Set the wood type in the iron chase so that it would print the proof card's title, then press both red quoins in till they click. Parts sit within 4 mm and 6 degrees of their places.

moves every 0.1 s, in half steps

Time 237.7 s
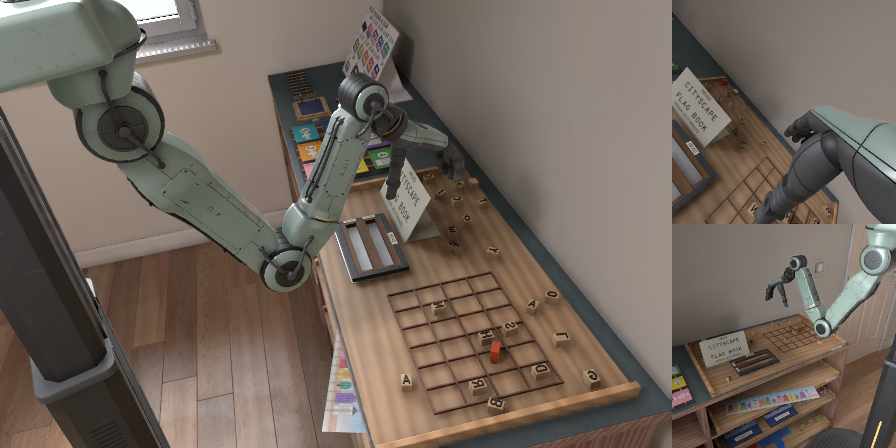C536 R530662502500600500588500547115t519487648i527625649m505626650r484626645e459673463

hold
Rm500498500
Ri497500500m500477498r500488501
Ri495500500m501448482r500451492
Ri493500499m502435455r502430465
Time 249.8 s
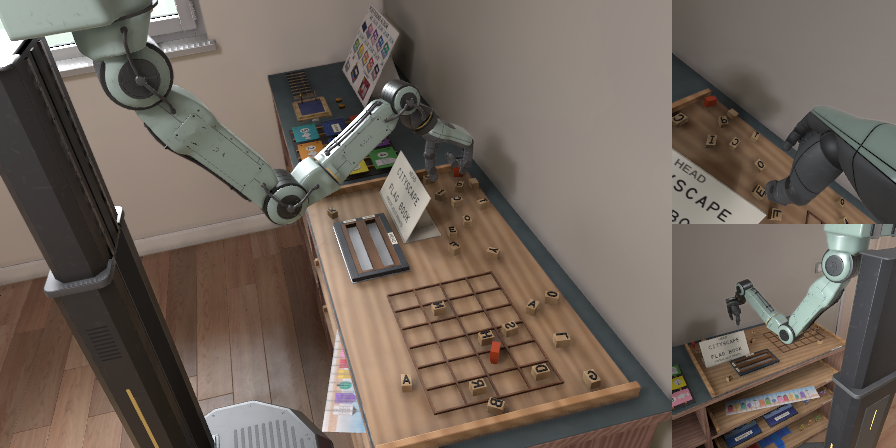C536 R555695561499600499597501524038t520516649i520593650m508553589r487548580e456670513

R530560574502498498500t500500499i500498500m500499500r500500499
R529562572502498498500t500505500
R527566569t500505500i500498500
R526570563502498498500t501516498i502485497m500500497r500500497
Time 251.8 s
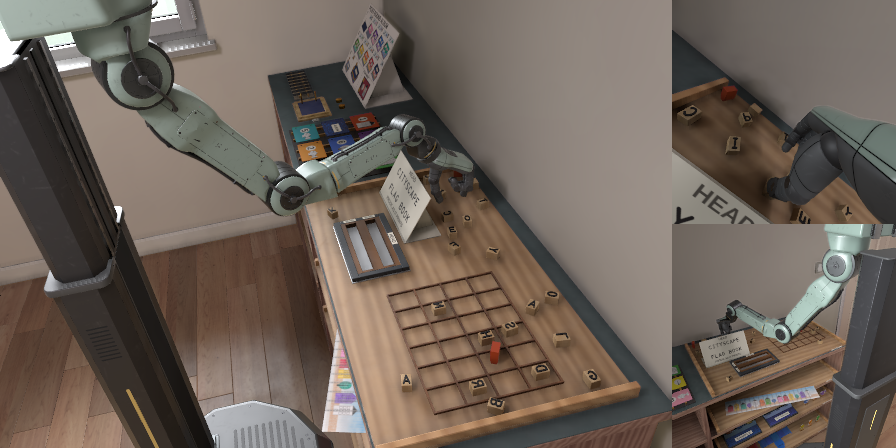C536 R558721573500600500597500526031t519522649i520590650m508553589r487548580e457668518

R492518487
hold
hold
hold
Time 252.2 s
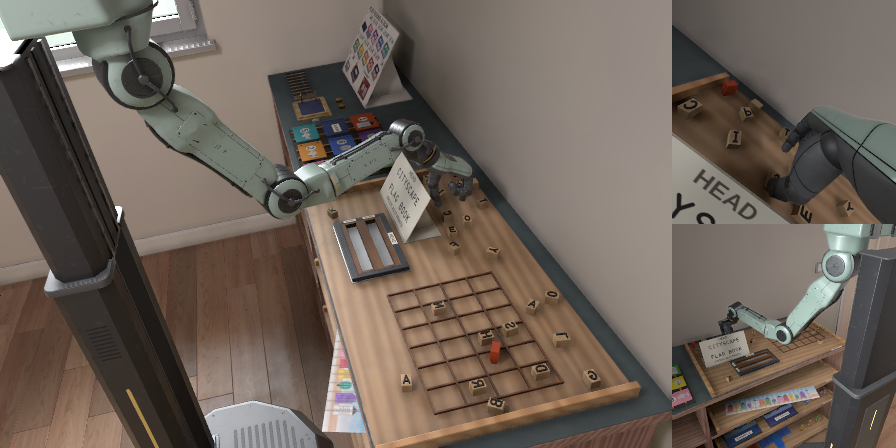C536 R558723572500600500597500526031t520522649i520590650m508553589r487548580e456669517

R495494495496500499500
R489492490490500496500
R486498489488500496500
R487506492490500498500
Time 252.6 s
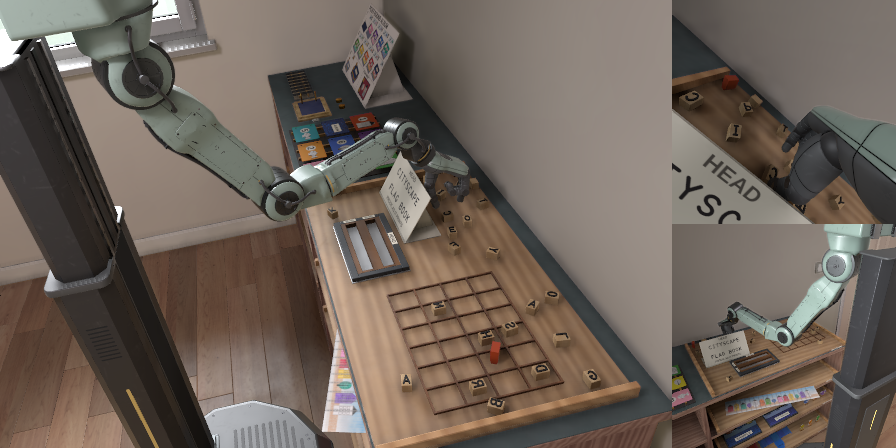C536 R556722570502600494597500526031t519522649i520590650m508553589r487548580e453670517

R493504495494500499500
hold
hold
hold
R498514500500498500500t500504500i500496500
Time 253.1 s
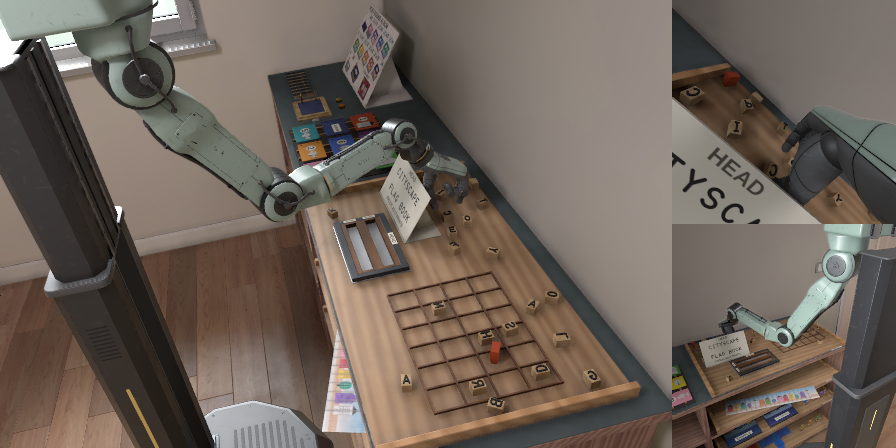C536 R555723570502600492597500526031t520522649i520590650m508553589r487548580e453670517

R498528500500496500500t500506500i500495500
R498530500i500495500
R500526500t500504500i500494500
R500520500t500504500i500494500
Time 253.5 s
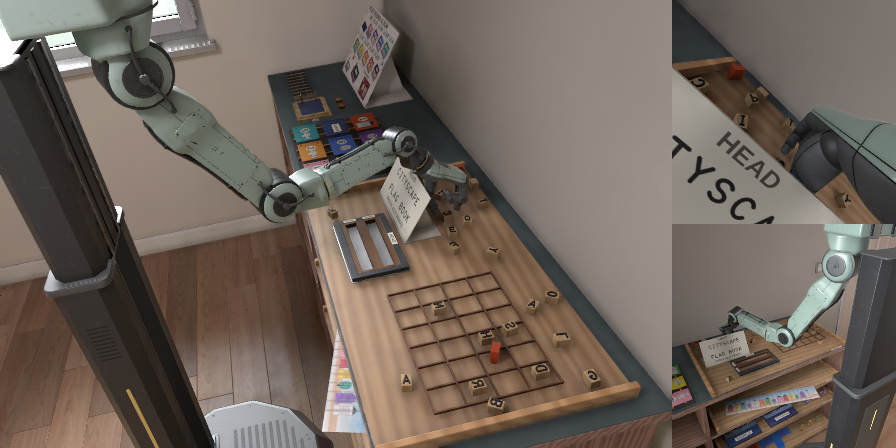C536 R555729570502600492596500527022t520527649i520585650m508553589r487548580e452671516

R500512500i500494500
Rt500504500i501494500
Rt500504500i501494500
R500500500t500504500i501494500
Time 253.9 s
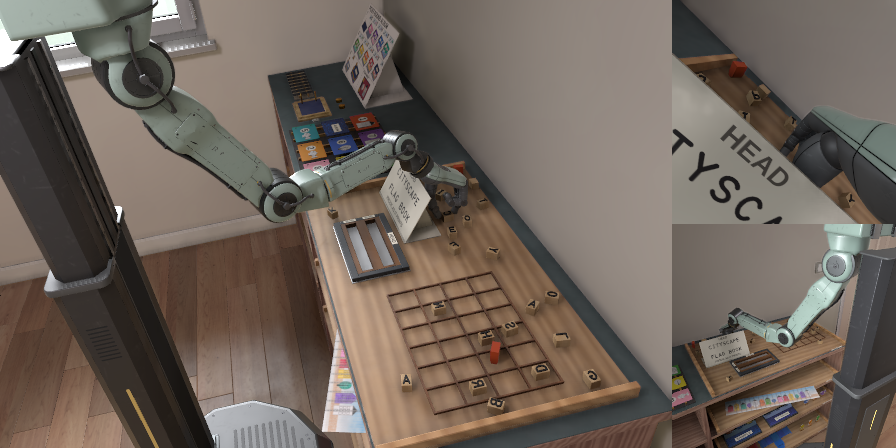C536 R555730570502600492596500527014t520531649i521578650m508553589r487548580e452671516

Rt499504500i500494500
Rt500503499i500496499r500500499
Rt501507498i501493497m500500497r500500497
Rt501512497i502489496m500500496r500500496
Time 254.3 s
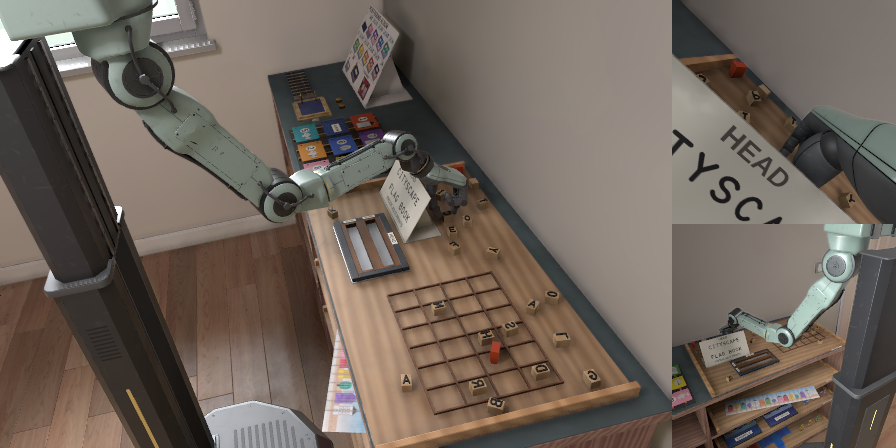C536 R555730570502600492596500527013t519532649i521575650m508553589r487549579e452671516

hold
Rm500500496r500500496
Ri501489497m500500496
R500496500m500500496r500500497
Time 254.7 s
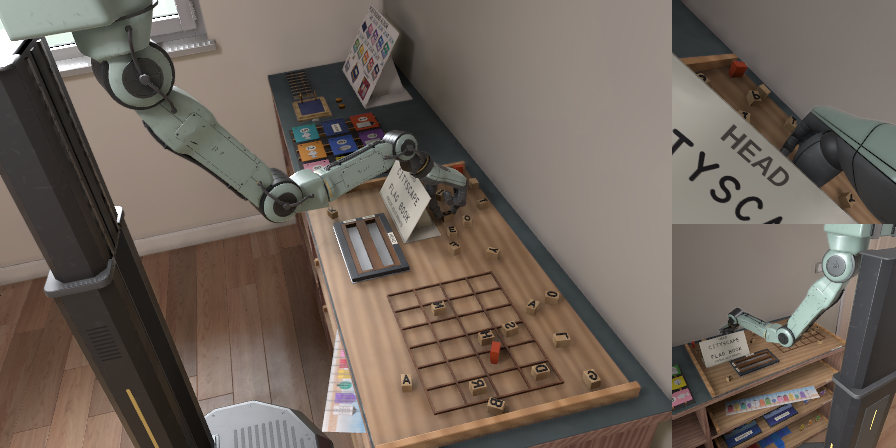C536 R555730570502600492596500527012t519533649i521575650m508553584r487549574e452671516

R500484500m500500496r500501497
R498466500
R496438497m500500496r500501497
R491412492
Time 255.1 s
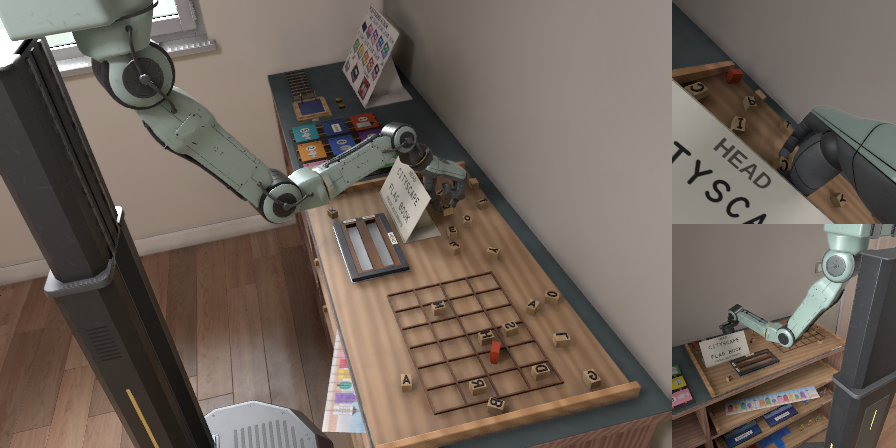C536 R554723569503600492596500527012t519533649i521575650m508553579r487550571e452671516

R486400486t502512497m500501497r500501497
R479402480498502502500
R472408471
R463414464500502502500m500500499r499501499
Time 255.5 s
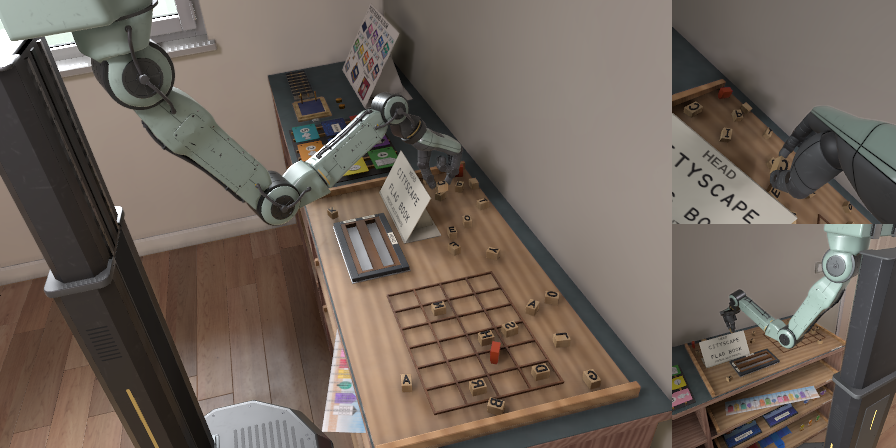C536 R550701565503600492596499526012t520533648i521575650m508554576r487551568e451672515

R453426454500504502500
R442440444
R436460435498504502500
R432480432
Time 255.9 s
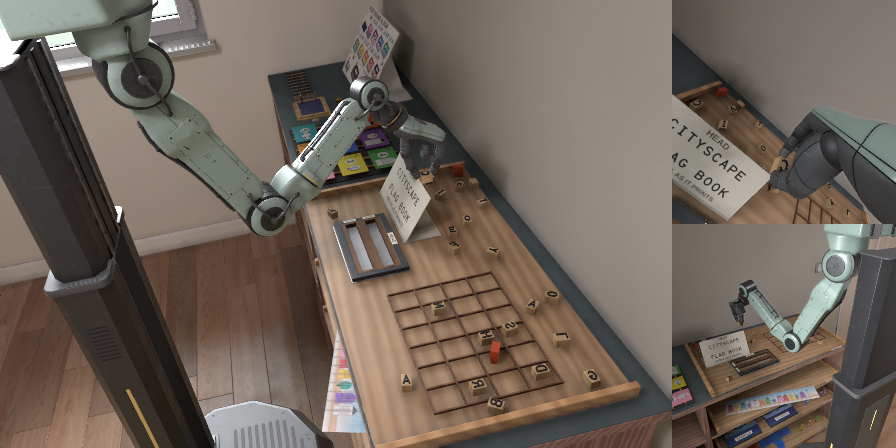C536 R538688553503600492597499524012t520533648i521575650m508554576r486551568e444676510

R430502432500504502500
R430522432500504502500
R434542434498504502500
R441558442498504502500
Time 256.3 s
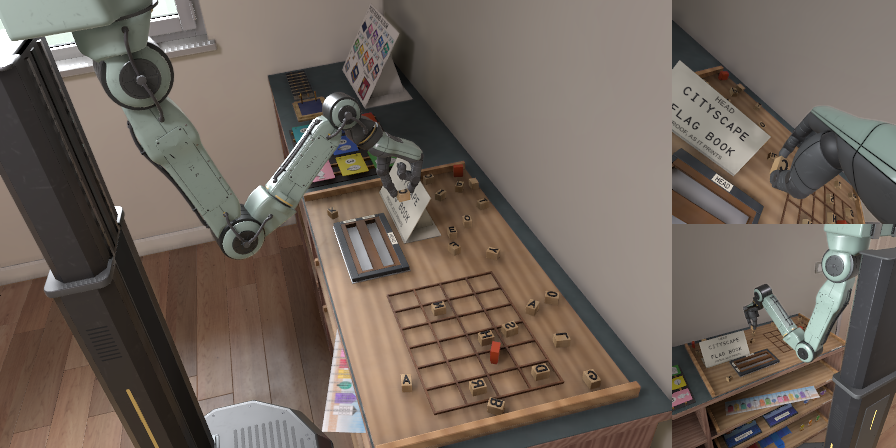C536 R523692539503600492598499521012t520533648i521575650m508554576r486551568e429682500

R449572451
R458582461500502502500
R469590468
R477594478500502500500
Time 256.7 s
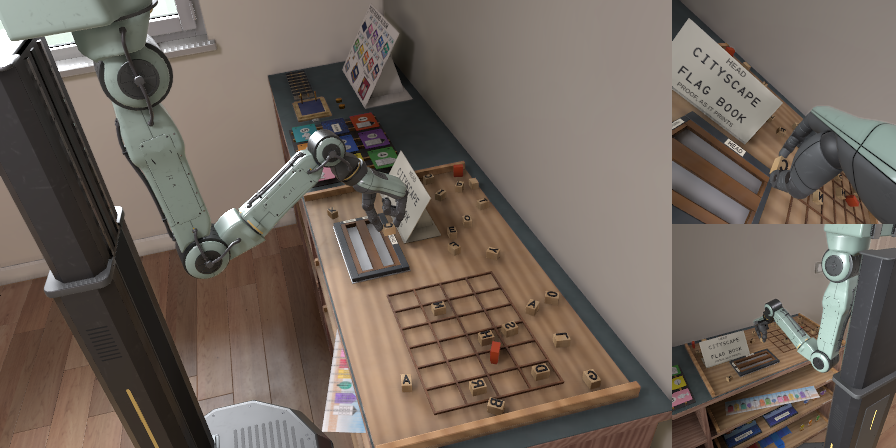C536 R513709529502600492598500520012t520533648i521575650m508554576r486551568e411684491

R488580488
R495560495
R498532498
hold
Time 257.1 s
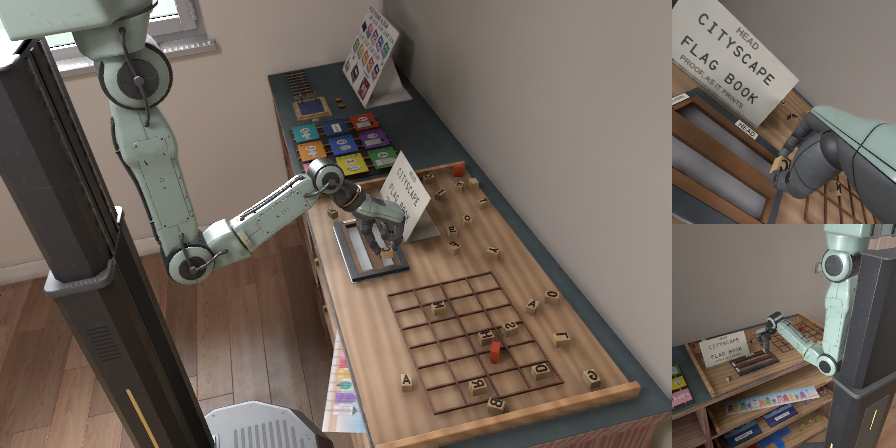C536 R511723528502600492598500519012t520533648i521575650m508554576r486551568e405684488

hold
hold
hold
hold
R502510500
